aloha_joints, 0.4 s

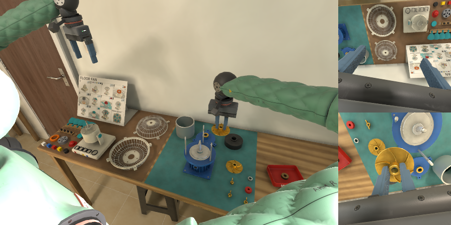R joints 109 44 -112 112 -81 78 -128, 720 -167 1026, 1 0 -100, -21 98 0, 21. L joints 138 69 -102 124 123 -107 54, 516 350 1334, 0 0 -100, 8 100 0, 110. Torso joints 666. Base. Camera 108 -363 1571, 64 49 -59, 56 -82 -8
[2.408, 1.200, -1.784, 2.162, 2.141, -1.863, 0.940, 1.00, 1.909, 0.768, -1.946, 1.956, -1.407, 1.353, -2.230, 0.19, 0.666, 0.000, 0.000, 0.000]

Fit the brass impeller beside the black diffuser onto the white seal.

[2.408, 1.198, -1.784, 2.162, 2.141, -1.862, 0.941, 1.00, 1.907, 0.703, -1.942, 2.063, -1.420, 1.319, -2.061, 0.09, 0.666, 0.000, 0.000, 0.000]
